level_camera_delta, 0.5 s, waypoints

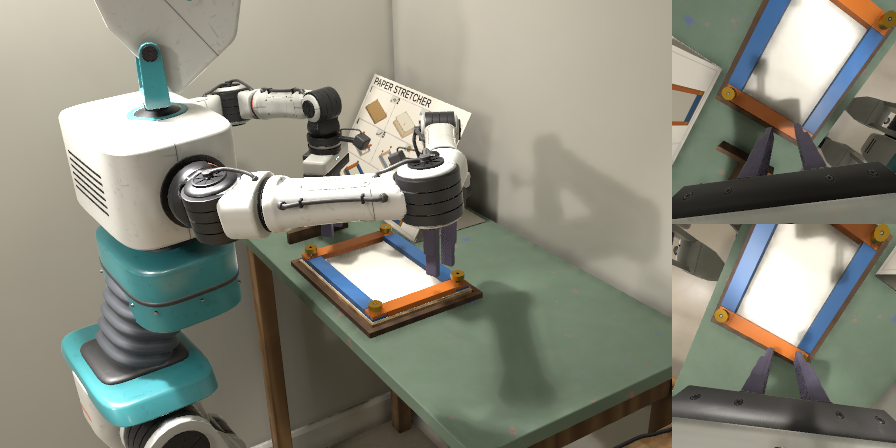R 145 689 1253, 0 100 0, 65 1 76, 38. L -55 688 1442, 0 100 0, -37 0 -93, 38. Base. Camera 771, -3 43 90, 100 7 0

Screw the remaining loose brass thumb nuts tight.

R530510517500385499500 L463504480499383499500 B500500500
